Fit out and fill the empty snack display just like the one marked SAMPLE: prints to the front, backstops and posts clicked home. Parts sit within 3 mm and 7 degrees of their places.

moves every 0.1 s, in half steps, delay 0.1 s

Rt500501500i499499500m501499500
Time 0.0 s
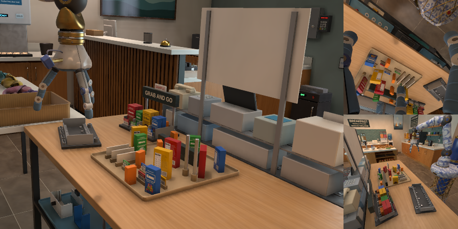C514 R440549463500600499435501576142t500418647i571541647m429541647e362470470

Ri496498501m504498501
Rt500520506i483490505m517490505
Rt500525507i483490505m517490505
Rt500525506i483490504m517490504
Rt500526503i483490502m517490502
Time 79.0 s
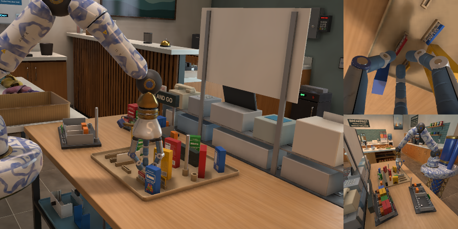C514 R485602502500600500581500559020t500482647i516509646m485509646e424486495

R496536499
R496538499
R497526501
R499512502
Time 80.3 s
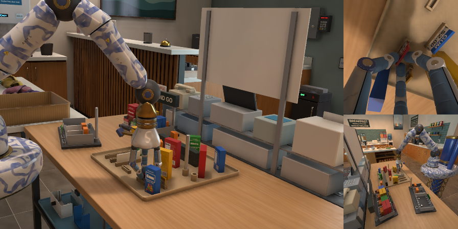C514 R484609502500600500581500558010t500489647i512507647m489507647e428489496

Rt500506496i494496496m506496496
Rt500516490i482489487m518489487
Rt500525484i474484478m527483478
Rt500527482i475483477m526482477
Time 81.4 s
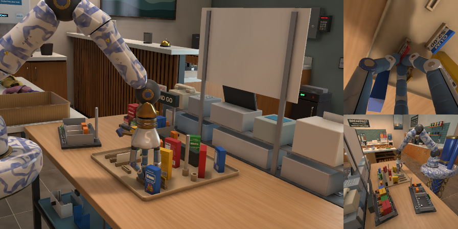C514 R484609502500600500581500558000t500491646i505505644m495505644e428489496

R485432519500502500500i477481479m522481480
R461420546500504500500
R440428573500504500500
R426444590500506500500
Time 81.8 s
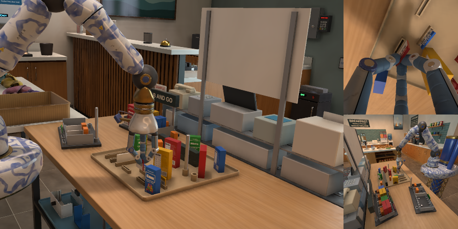C514 R480597506501600500582499557000t500491646i505505644m495505644e419482497

R419460597501506503500
R414472601501506503500
R412482602501508503500t500526482i478481479m521480480
R412486602500508500500
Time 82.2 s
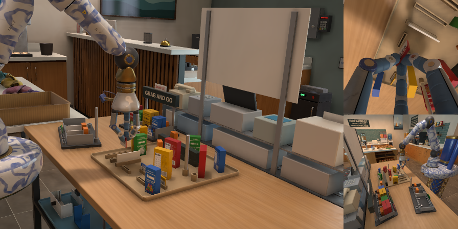C514 R464587526501600500584499553000t500491646i505505644m495505644e405475502

R412490602500506500500
R412492602502506501500
R415496602501506503500t500527482i479480480
R415498602501506503500
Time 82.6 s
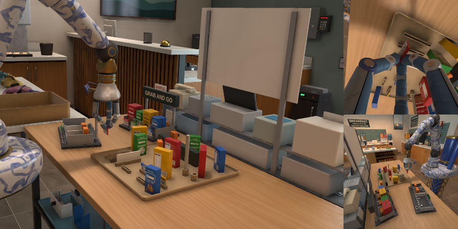C514 R446585547501600500587499549000t500491646i505505644m495505644e396473507

R414500601502506501500
R414502601502508501500i480480480m520480481
R414504601502506501500
R415504602502506501500
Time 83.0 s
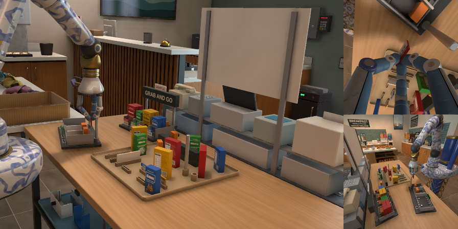C514 R430585566501600500589499545000t500491646i505505644m495505644e392474515

R416506600503506499500
R415510599503506499500
R415514599502506501500t500527481m519479481
R415518602500508500500
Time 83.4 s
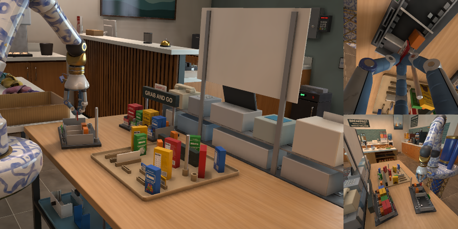C514 R410586590501600500591499540000t500491646i506505644m495505644e388479526

R419528597
R423540590503506499500i481480481m518479482
R442550570
R469552537
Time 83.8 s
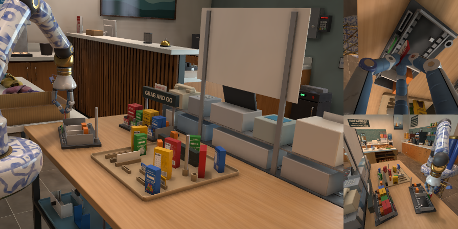C514 R394591608501600499593499537000t500491646i506505644m495505644e382489542

R491540513
R501520503
Rt500528481i482480482
hold
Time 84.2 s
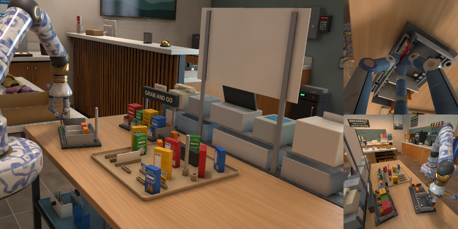C514 R388600616501600500594499535000t500491646i506505644m495505644e380495548

hold
Ri483479482m517479483
hold
R501504498
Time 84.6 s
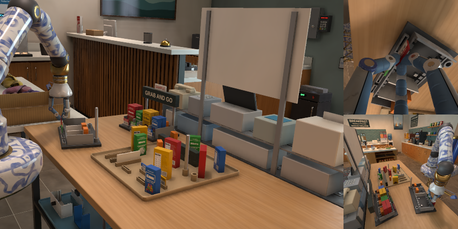C514 R388600616501600501594499535000t500491646i506504644m495505644e381495547

R500508500499502502500
R500510500
R500510500t500528480m516478483
R499510497
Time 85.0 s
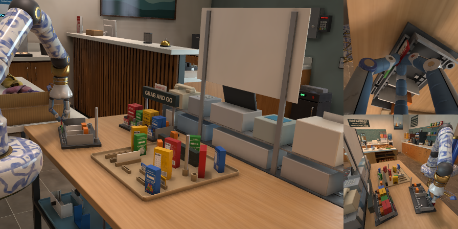C514 R388602616500600500594500534000t500491646i506504644m495505644e381496548

R501510498
R500508500i484479483m515478484
R500506500
R500504500
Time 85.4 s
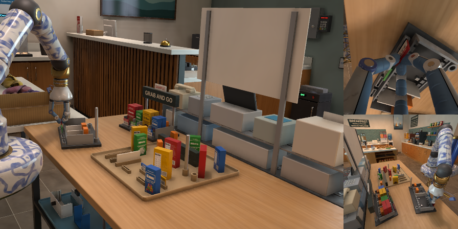C514 R388604616500600500594500534000t500491646i506504644m494504644e381497549

R500506500
R500506500
R500506500
R500504500i485479484m514478484
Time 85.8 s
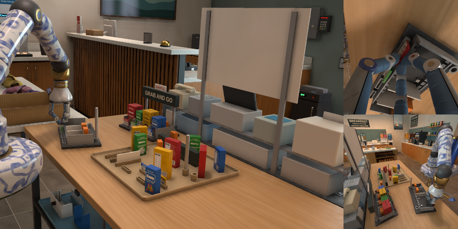C514 R388605616500600500594500534000t500491646i506504644m494504645e381497549

hold
hold
hold
Rt500516491i491491493m509490493
Rt500499500i499500500m501500500
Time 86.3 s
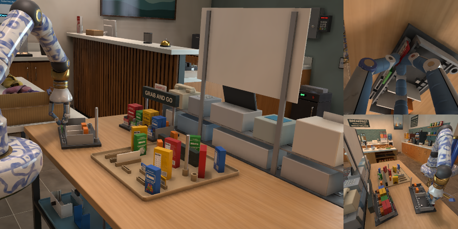C514 R388606616500600500594500534000t500491646i506504645m494504645e381498550

Ri501500500m499500500
R501500498t500499500i501500500m499500500
Rt500499499i502501499m498500499
Rt500498499i502501499m498501499
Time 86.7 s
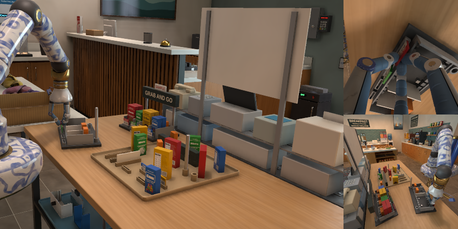C514 R388606616500600500594500534005t500488647i507506645m493506645e381498550

Rt500495499i505502500m494503500
Rt500495500i506502502m493503502
Rt500497500
hold
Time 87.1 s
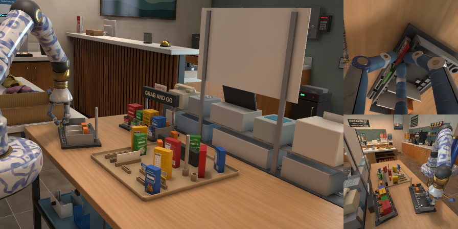C514 R388606616500600500594500534015t500483646i512508646m487508646e381498550

hold
hold
hold
R500494500
R500470500
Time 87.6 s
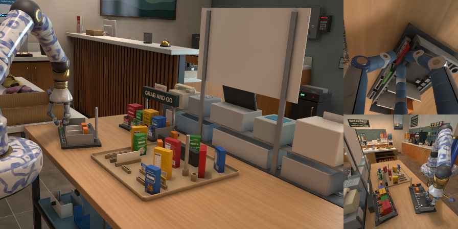C514 R388606616500600500594500534018t500483646i514508646m486509646e381498550

R505442496500504500500
R518416481499516502500
R537400465499532502500
R557408442500550500500
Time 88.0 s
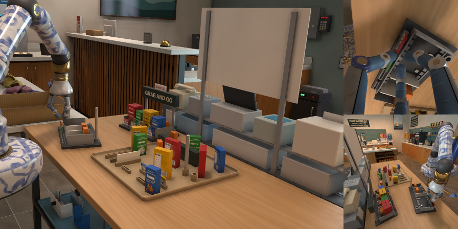C514 R389597615500600500595500532018t500483646i514508646m486509646e381492545

R573424426500564500500i501500500
R581444418497572501500
R587458412497576501500
R590472409498578499500
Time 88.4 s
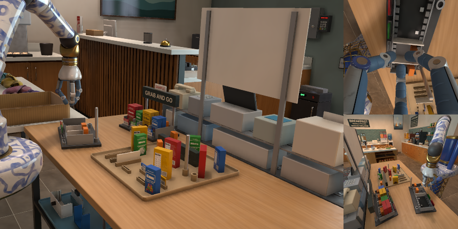C514 R401580602500600501600500494018t500483646i514508647m486509646e382480530

R592478406498582499500
R594486407497582501500
R594490407497580501500
R592494406498580499500
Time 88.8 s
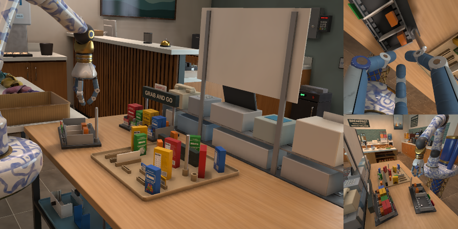C514 R420574583500600501581501441018t500483646i515508647m486509646e384475519

R592498405498582499500
R592502406498582499500
R595506405498582499500
R593510404498582499500
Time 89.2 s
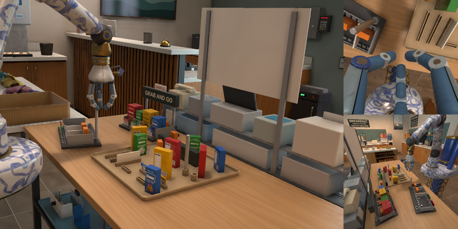C514 R439573563499600501533501406018t500483646i515508647m486509646e388473514

R591514407498580499500
R591522407498578499500
R590530409498576499500
R585542413498574499500
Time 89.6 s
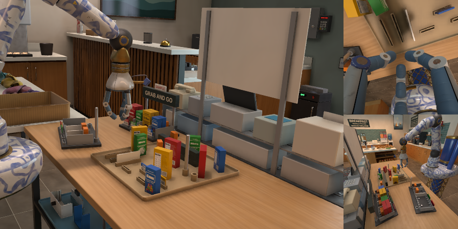C514 R461577541499600501468501405018t500483646i515508647m486509646e395475514

R580556416498570499500
R565576433499558497500
R548590448499542497500
R528580470498524499500
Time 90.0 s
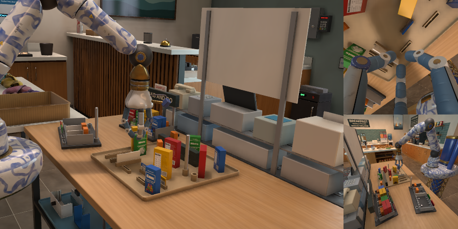C514 R477588524499600501426500433018t500483646i515508647m486509646e409483519

R510560490
R500532500499500497500
R497512501
hold
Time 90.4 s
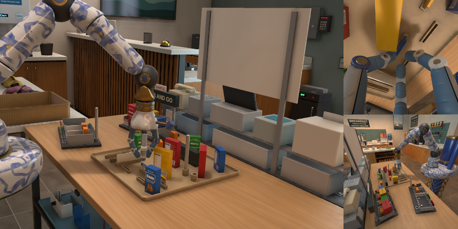C514 R481601520499600500419499441018t500483646i515508647m486509646e417490521

hold
hold
hold
R501518503500502500500t500499500i501501500m499500500
